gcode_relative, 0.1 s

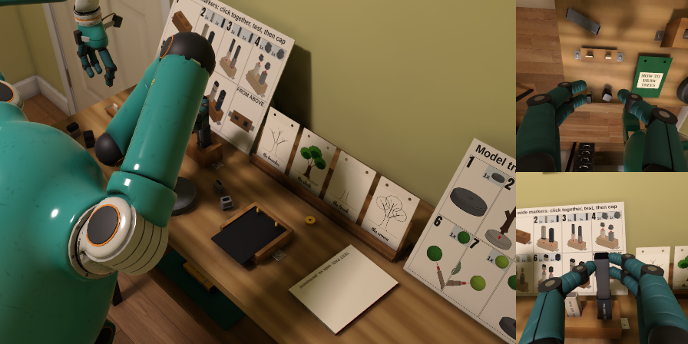R 480 72 167, 100 4 -5, 4 -100 0, 15, tips 0 -16 144, 12 16 146, -12 16 146. L 392 331 162, 1 -1 -100, 0 -100 1, 45, tips 0 32 145, 12 -30 146, -12 -30 146. Base. Camera -188 -809 980, 51 52 -68, 72 -69 1

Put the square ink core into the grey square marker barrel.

T1 G91 G1 X-0.5 Y-0.4 Z-2.1 A0.0 B0.0 C0.0 S0.7
T2 G91 G1 X0.0 Y0.0 Z0.0 A0.0 B0.0 C0.0 S45.2
